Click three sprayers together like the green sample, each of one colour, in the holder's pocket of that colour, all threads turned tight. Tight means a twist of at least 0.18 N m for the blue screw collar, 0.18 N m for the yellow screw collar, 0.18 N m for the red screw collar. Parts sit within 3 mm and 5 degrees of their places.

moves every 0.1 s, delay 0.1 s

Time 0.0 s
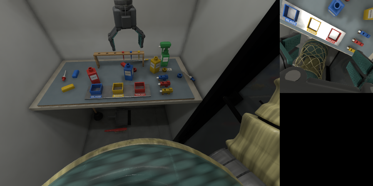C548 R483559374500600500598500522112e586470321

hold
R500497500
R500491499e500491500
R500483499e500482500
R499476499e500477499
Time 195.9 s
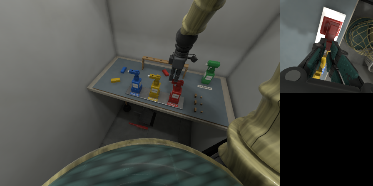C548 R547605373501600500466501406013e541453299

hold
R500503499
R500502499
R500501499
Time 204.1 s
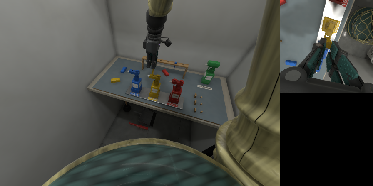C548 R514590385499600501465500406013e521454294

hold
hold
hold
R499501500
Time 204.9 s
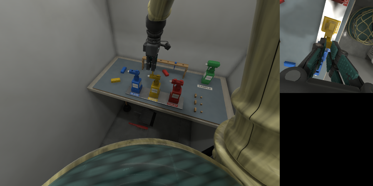C548 R514595385499600501465501406013e520456297

R500520499
R500517499
R500512500
R500508500
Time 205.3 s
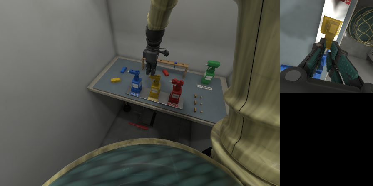C548 R514604385499600501465500406013e519458303

R500506499
hold
hold
R500504499
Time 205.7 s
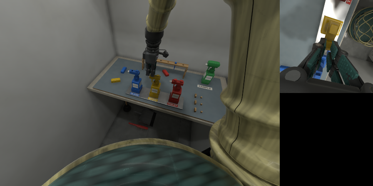C548 R514605385501600501466501406013e518459304

R500503499
R500502499
R500501499500500501517
R500499499
R500498500
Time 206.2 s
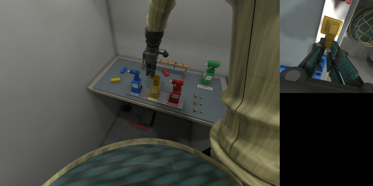C548 R514605385500600501466501406017e518459304

hold
hold
hold
R500487501
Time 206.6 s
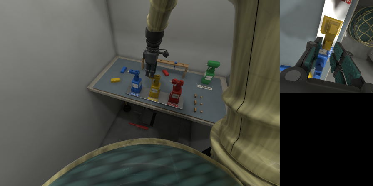C548 R514605385500600501466501406030e519459303

R502476502500500500526
R509476509
R519483520
R531494534
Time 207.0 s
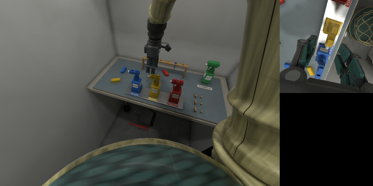C548 R517596388499600501466501406056e520457300

R539502543e527511534
R543505547
R545505547
R544504547
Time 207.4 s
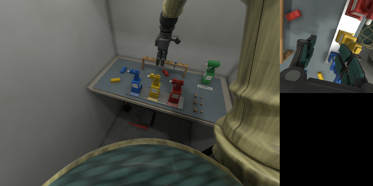C549 R534596406499600500466500406056e530461312

R544504548
R545505549500500500500e529523536
R545506548e530525535
R540507544e525524531
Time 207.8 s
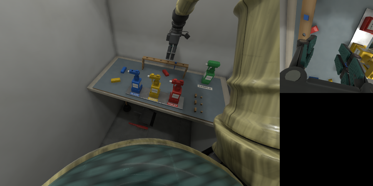C548 R554598427499600499465499406056e543470328

R533509537e520523527
R520514523
R510518511
R503512504
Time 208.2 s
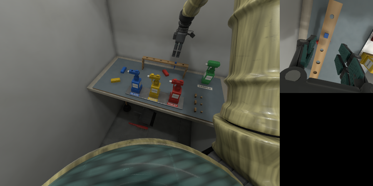C549 R566603440499600499465499406056e552480340

hold
R498499499
hold
hold
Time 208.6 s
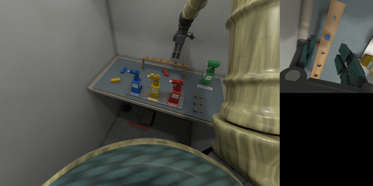C548 R567606441499600500465500406056e552482342

hold
R500510500500500500484
R500520499
R500529500
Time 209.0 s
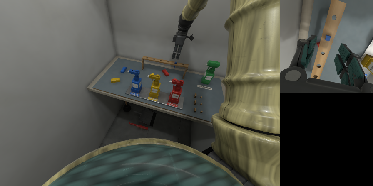C548 R567609441499600500465500406048e552482343

R500530500
R499523499
R499514499
R499505499
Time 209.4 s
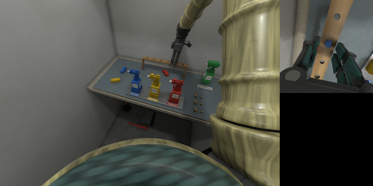C549 R567620441499600500465500406040e552487347

hold
hold
R500500500501500500460
hold
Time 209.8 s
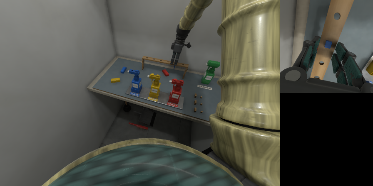C549 R567621441499600500465500406040e552488348

hold
hold
hold
hold
R500488500
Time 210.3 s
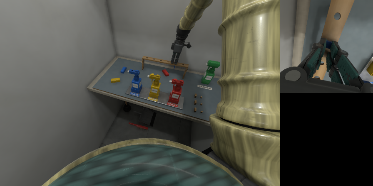C549 R567621441499600501465501406013e552488348

R500475500
R499466500e501485487
R498462499e500484485
R495462497e496484484
